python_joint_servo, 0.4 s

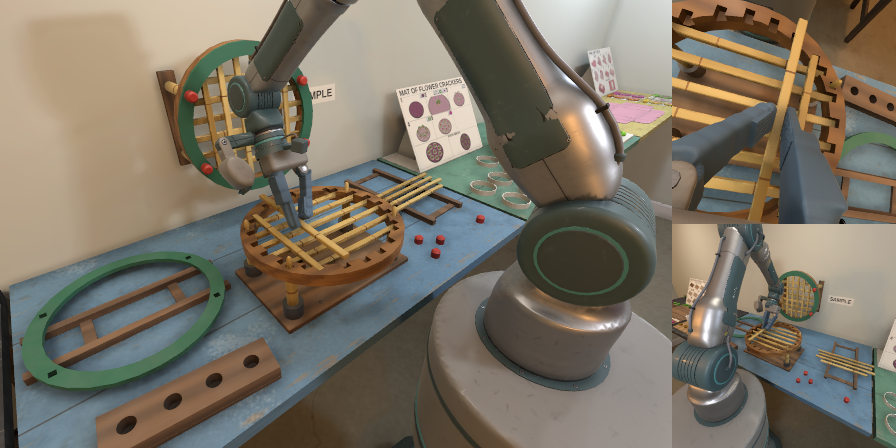R joints -20 34 99 8 77 9, 434 187 156, -51 -4 -86, -12 99 2, 12. Torso joints 160. Base. Camera -92 427 516, 71 -45 -54, -53 -85 0
arm.servo_j([-0.356, 0.601, 1.725, 0.145, 1.337, 0.161])
arm.gripper.move(0.012)
torso.move(0.160)
base.move(0.000, 0.000, 0.000)

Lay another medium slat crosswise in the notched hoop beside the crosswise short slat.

arm.servo_j([-0.356, 0.607, 1.733, 0.147, 1.317, 0.159])
arm.gripper.move(0.000)
